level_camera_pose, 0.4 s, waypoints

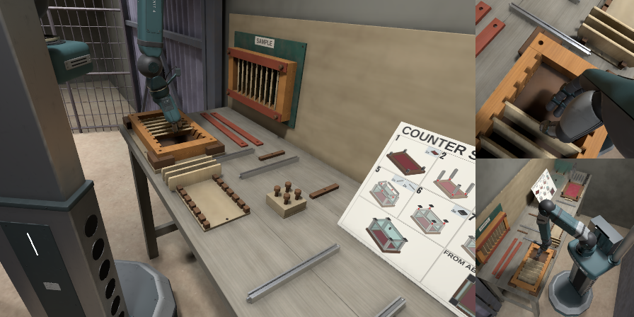R -223 398 960, -9 75 65, 46 61 -64, 18, tips 15 31 124, 22 63 125, 4 64 125. Base. Camera 482, 2 49 87, 100 -3 0
R444599490491575565546561436018t500500500i500500500m500500500 B500500500

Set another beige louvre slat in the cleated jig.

R455589471497579562552554434018t500499500i500501500
